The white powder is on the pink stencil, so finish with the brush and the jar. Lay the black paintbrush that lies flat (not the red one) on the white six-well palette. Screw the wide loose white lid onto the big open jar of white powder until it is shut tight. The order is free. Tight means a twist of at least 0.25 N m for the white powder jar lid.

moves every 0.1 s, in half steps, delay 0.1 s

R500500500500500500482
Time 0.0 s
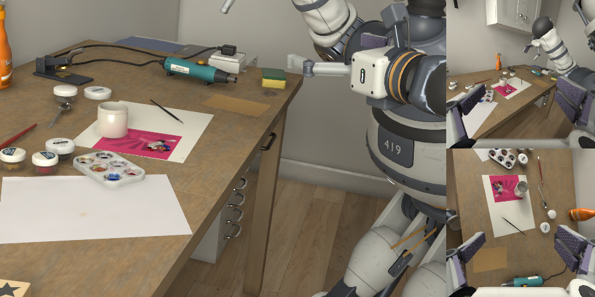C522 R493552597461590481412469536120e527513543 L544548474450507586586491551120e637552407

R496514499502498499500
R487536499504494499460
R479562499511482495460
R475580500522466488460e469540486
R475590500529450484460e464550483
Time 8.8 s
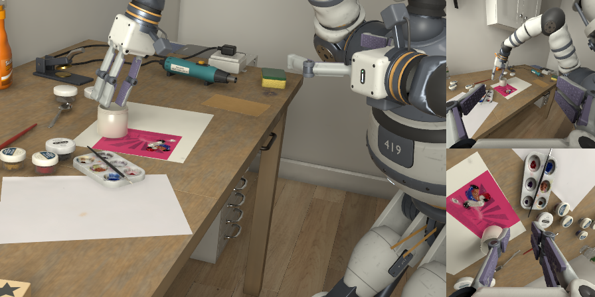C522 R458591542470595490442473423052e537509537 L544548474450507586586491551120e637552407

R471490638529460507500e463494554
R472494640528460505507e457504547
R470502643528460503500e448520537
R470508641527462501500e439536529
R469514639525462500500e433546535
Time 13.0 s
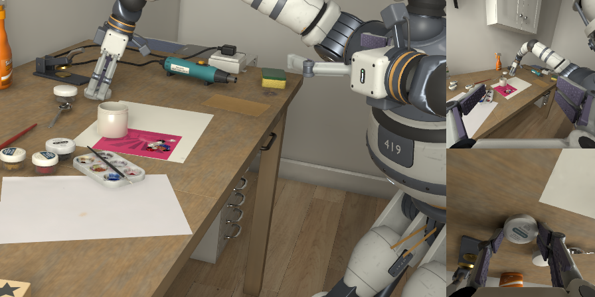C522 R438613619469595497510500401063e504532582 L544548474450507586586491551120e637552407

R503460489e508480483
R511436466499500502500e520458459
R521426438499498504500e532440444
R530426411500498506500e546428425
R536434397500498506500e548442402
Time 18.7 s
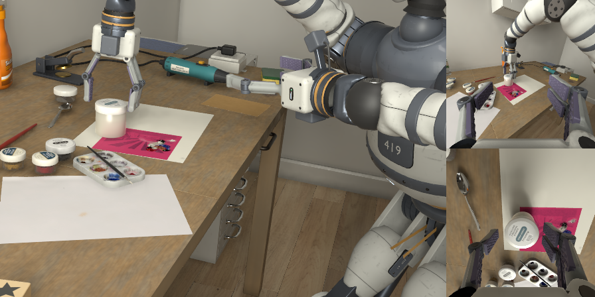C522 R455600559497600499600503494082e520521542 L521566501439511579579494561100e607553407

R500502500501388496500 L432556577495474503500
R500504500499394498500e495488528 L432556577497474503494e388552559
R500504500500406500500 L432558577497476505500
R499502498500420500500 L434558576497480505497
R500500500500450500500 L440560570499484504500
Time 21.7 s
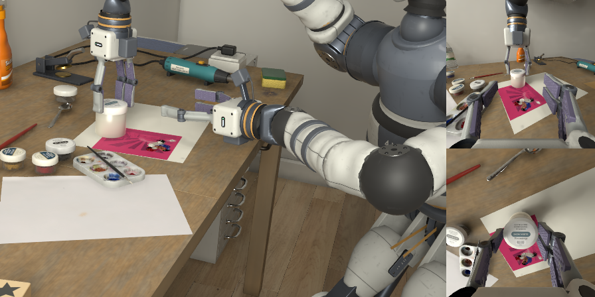C522 R456601559500600500556500583063e518518551 L493592533421510560561500579084e565578437

R500520500499532498500
R500522500499566498500
R500522500499596498500
R500522500500614500500
R500520500498622501500
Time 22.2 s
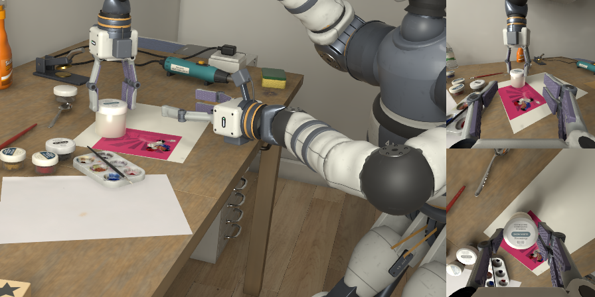C522 R456601559500600501587500549063e517519548 L493592533421510560561500579084e565578437

R500522500498624501500
R500522500499624498500
R500520500499622498500
R500520500500624500500
R502522499500624500500
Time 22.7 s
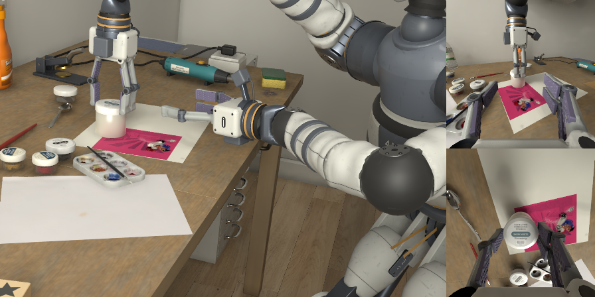C522 R455601559500600500588500453063e517523543 L493592533421510560561500579084e565578437

R502522499500600500500
R500522500500556500500
R500522500500520500500
hold
hold
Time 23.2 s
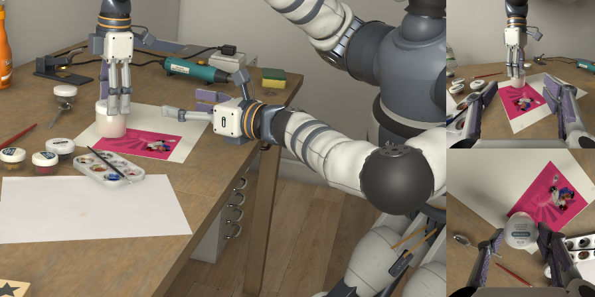C522 R455601559499600500550501414063e517526539 L493592533421510560561500579084e565578437

hold
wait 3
R505498497499490498500e506500492 L492504502
R511476493499478498500 L488504508
R518458489500456500500 L481506513
R524452487500438500500 L478506518
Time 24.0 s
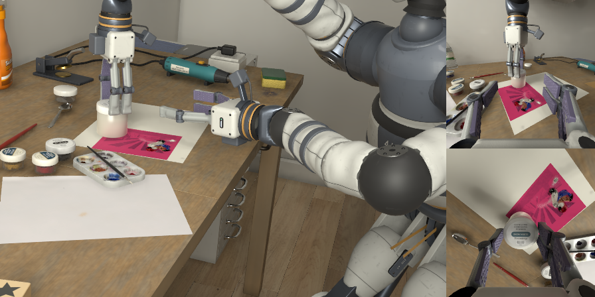C522 R456600558500600500555500417063e519525539 L492592534421511560561500579084e565579438

R525460487500428500500 L471512522
R524468487499426498500 L464514526
R525472487499424498500e528470503 L464514528
R529474484500424500500 L464512526
R530478481500426500500 L467512523
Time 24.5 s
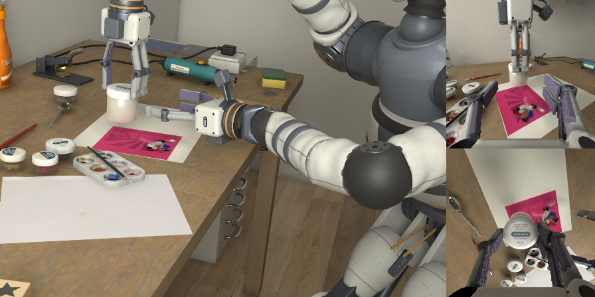C522 R462590555500600500592500460063e526516540 L485594539421511560561500579084e561581445

R532478481500434500500 L470512520
R535480482499450498500 L479508516
R535480482499466498500e533482491 L487506512
R524488487e522494488 L493502504
Re511500493
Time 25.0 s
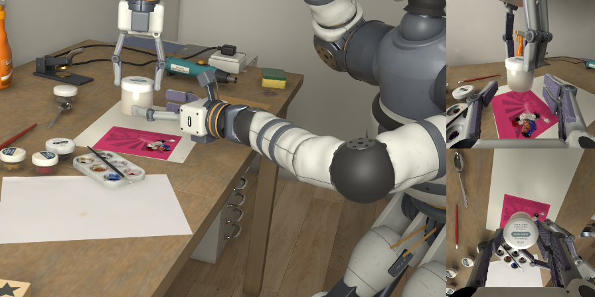C522 R470585551500600500600500508063e534509540 L479597544421511560561500579084e558582452

hold
R500500500500500500500
L500500500
L493502506
L480504518
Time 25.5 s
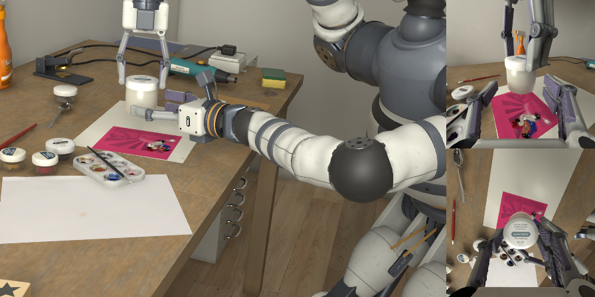C522 R471584550500600500600500510063e535509539 L478597544421511560561500579084e558582452

L471504524
L471504524
L479504516
L489502507
hold
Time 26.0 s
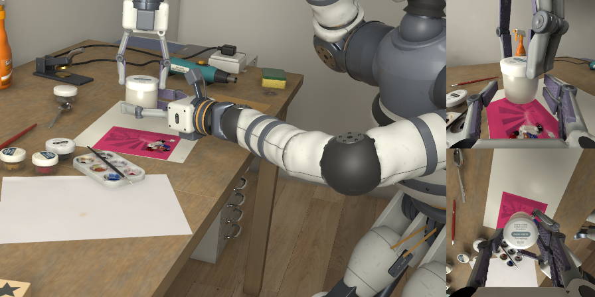C522 R471585550500600500600500510063e536509539 L473597549421511560561500579084e556583459

hold
L500500500500500500460
L500500500500500500460
L500500500500500500460
hold
L500502500500500500460
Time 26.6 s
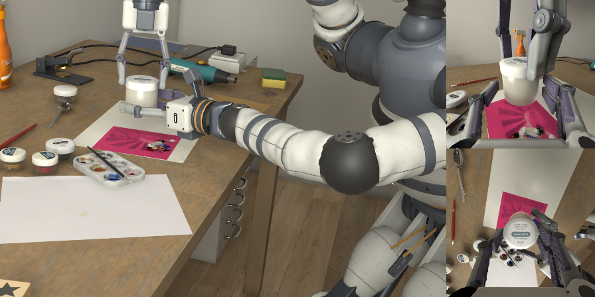C522 R471585550500600500600500510063e535509539 L472597549421511560561500579074e556583459

L500502500500500500460
L500500500500500500490
L500500500500500500490
L500500500500500500490
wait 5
R500500500500544500500
R500500500500588500500
R500500500501618498500e498528463
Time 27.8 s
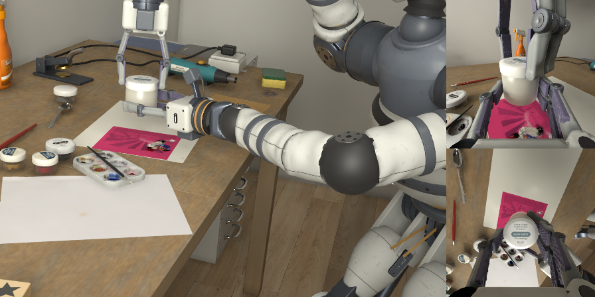C522 R471585550500600500600500503063e535509538 L472597549421511561561500579060e556583459

R500500500501620498500
R502500499502620499500
R502502499502620499500e498528469
R502500499500622500500
R500500500499620498500
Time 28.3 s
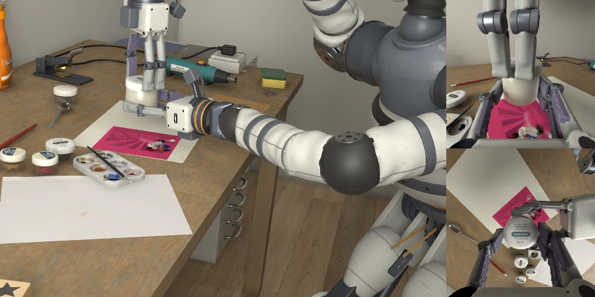C522 R471585550499600500565501424063e535516531 L472597549421511561561500579060e556583459

R500500500499620498500 L498500501
R502500499499620498500
R501500498500620500500e498506494
R501500498499622498500e500500500
R502500499499620498500e499496504
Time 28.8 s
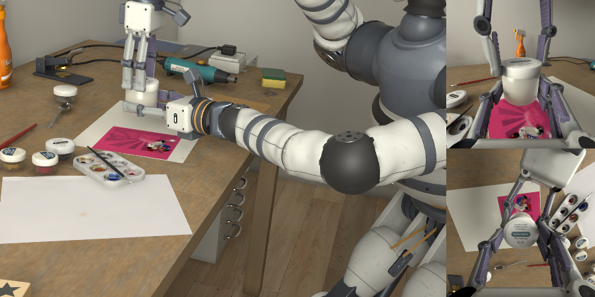C522 R471585550500600500471500404063e534520527 L472598549421511561561500579060e556583459

R500500500499622498500e499500502
R500500500500622500500e501498502
R501500498500620500500e501498502
R502500499500620500500e501498502
R499500498500620500500e500500500
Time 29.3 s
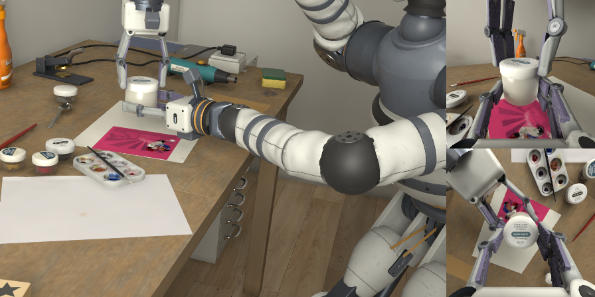C522 R471585550500600501401500483063e534520527 L472598549421511561561500579060e556583459

R500500500500618500500e498500501
R500500500500612500500e498500501
R500500500500598500500
R499500498500578500500e501498502
R499500498500560500500
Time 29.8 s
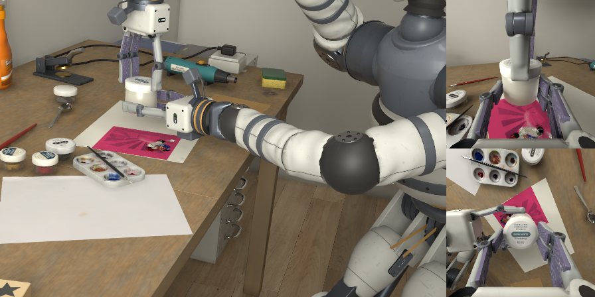C522 R471585550500600501428500569063e534520527 L472598549421511561561500579060e556583459

R499500498500546500500
R500500500498534501500
R500500500500524500500
hold
Re501496504
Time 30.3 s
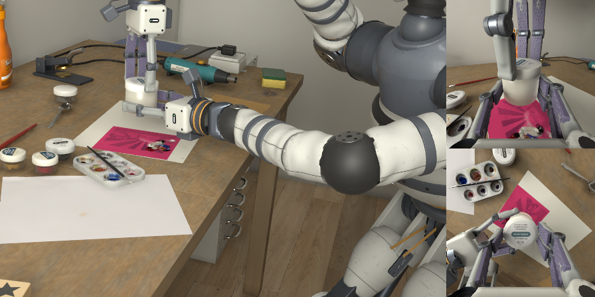C522 R471585550500600500455500589063e534520527 L472598549423511562563500578060e556583459

R500500500500498500500e500500500 L500500500500500500500
hold
hold
hold
hold
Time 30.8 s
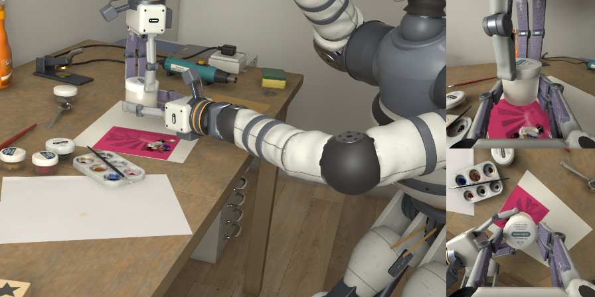C522 R471585550501600501456500590063e534521526 L472598549423511562563500578060e556583459

L500500500500500500524
hold
hold
hold
hold
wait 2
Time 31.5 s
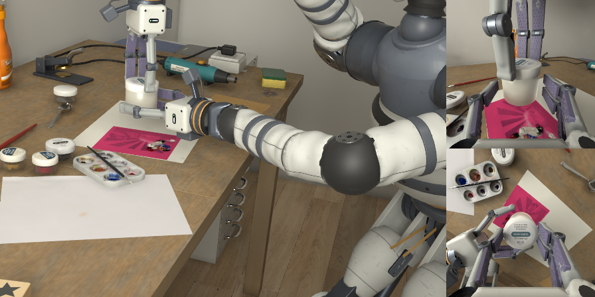C522 R471585550500600501455500589063e534521526 L472598549423511562563500578083e556583459

hold
R493500504500504500500 L510496491
R477504515500512500500 L534486472
R462510521500528500500 L556478454
R457518524499550502500 L571472441
R459524524499566502500 L575470440
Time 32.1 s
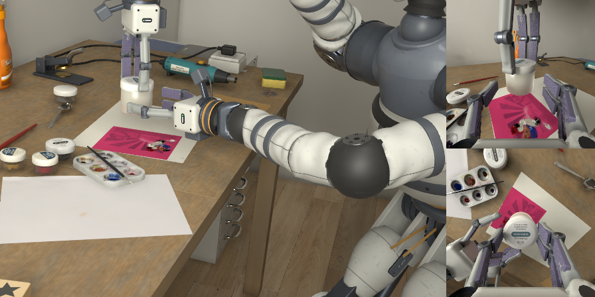C522 R468586552501600501463500593063e530522529 L478595545422511562563500578084e558581452

R461528523501574502500 L577470440
R466536520501572502500 L568472446
R469542517501570502500 L558478453
R475546513501556502500 L541482468
R482546509501534502500 L522492484
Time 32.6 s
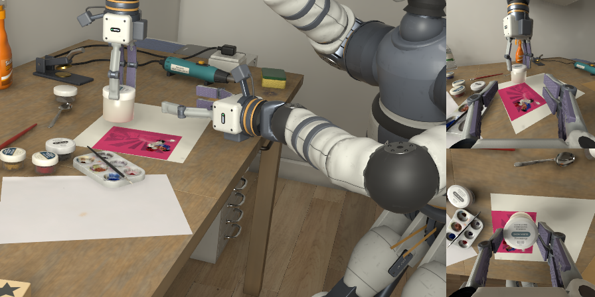C522 R460593557501600500513500599063e521529532 L494589532422511562562500578084e567576434

R491540505501514502500
R497526503
R500514500
R500504500500500500500
hold
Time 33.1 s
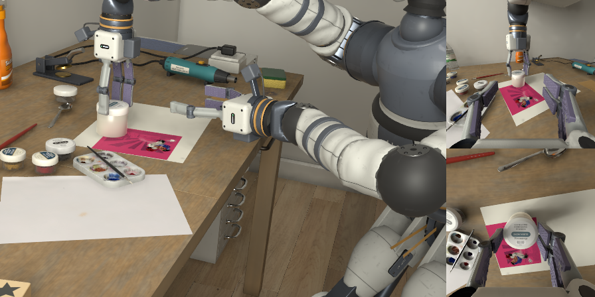C522 R456602559500600500534500594063e518533533 L498588529423511562563500578084e569576431

hold
R500500500
hold
R500502500500500500521
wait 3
R500500500
hold
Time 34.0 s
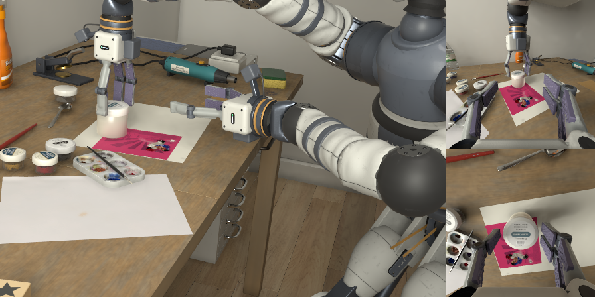C522 R456602559500600500534500594084e518533532 L498588529423511562563500578084e569576431

R500496500
R500480500500492500500
R500460500501482502500e508486500
R503450505501462510500
R507450511501446518500
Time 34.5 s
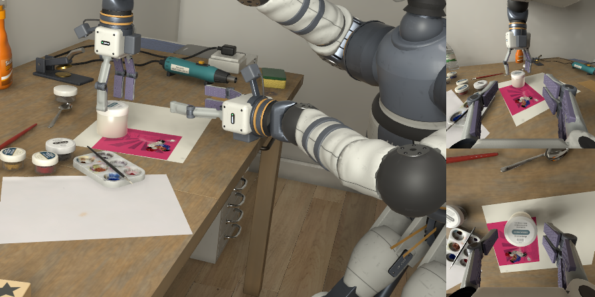C522 R456600559500600500531500595084e518532533 L498588529423511562563500578084e569576431

R512454522505436526500
R516458529508434529500
R522460535510436530500
R526460541512442530500
R526460543513456524500e545460504
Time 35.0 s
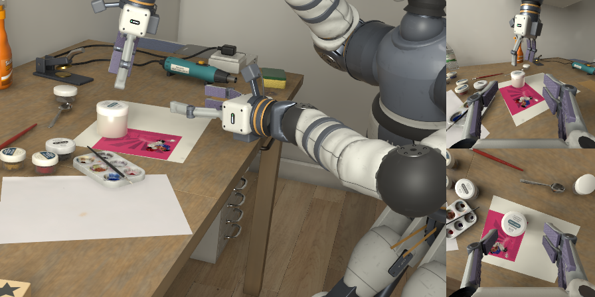C522 R459588564479598499480497598084e529520531 L498588529423511562563500578084e569576431

R524464537510472514500
R515476523506486507500
hold
hold
R500500500
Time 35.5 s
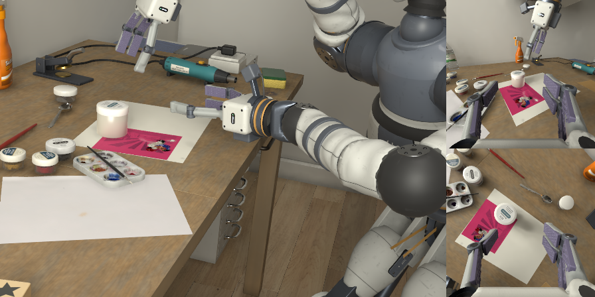C522 R464581571467594499459487590084e537513533 L498588529423511562563500578084e569576431

hold
hold
hold
hold
hold
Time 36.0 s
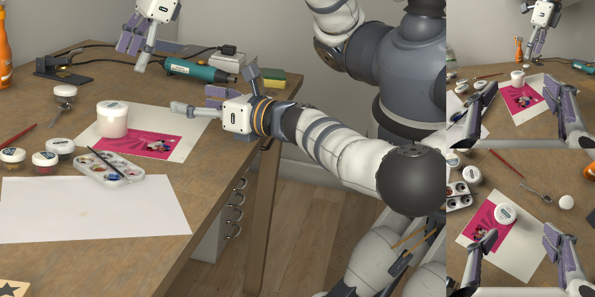C522 R464580571467594499459487590084e537513533 L498588529423511562563500578084e569576431

hold
hold
hold
hold
hold
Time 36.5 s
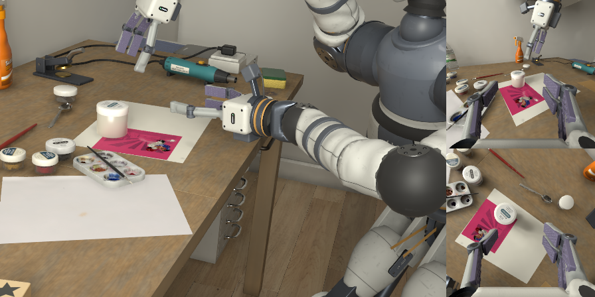C522 R464580571467594499459487590084e537513533 L498588529423511562563500578084e569576431

done
